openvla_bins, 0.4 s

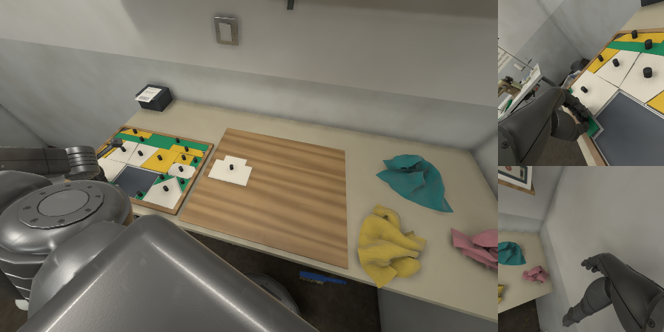R 584 8 -36, 0 61 79, 89 -36 27, 96, tips 15 -12 123, 21 106 124, 4 106 125, -13 107 122, -28 104 102. L -504 54 666, -4 60 80, 86 43 -28, 5, tips 15 -35 124, 24 -54 125, 7 -56 125, -10 -43 56, -22 -42 51. Base. Head 33 52. Camera 601, 0 -61 -79

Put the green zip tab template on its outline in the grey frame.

128 128 128 128 128 128 255 128 128 128 128 128 128 128 128 128 128 128 128 128 128 128 130 129 130 128 127 126 0 128 128 128 128 128 128 128 128 128 128 128 128 128 128 128 128 128 128 128 128
